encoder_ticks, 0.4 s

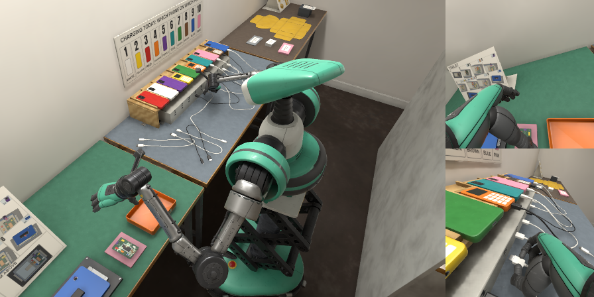R joints 82 62 -92 81 38 -72 133, 610 -491 32, 43 -1 -90, 0 -100 1, 5, tips 19 33 107, 18 59 108, 6 45 63, -10 43 56, -22 42 51. L joints 5 54 33 124 53 -96 36, 436 428 203, 7 -16 -98, -91 -42 0, 96, tips 15 12 123, 21 -106 124, 4 -106 125, -13 -107 122, -28 -104 102. Torso joints 228. Base. Camera -66 763 1014, 27 -64 -72, -89 -45 6
2982,2751,1005,2969,2483,1234,3565,5,19,33,107,18,59,108,6,45,63,-10,43,56,-22,42,51,2110,2659,2420,3462,2654,956,2461,96,15,12,123,21,-106,124,4,-106,125,-13,-107,122,-28,-104,102,228,0,0,2048

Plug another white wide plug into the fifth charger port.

3002,2734,980,2942,2487,1254,3536,0,19,40,103,20,51,103,6,45,63,-10,43,56,-21,41,52,2109,2658,2420,3462,2653,957,2461,96,15,12,123,21,-106,124,4,-106,125,-13,-107,122,-28,-104,102,229,0,0,2048
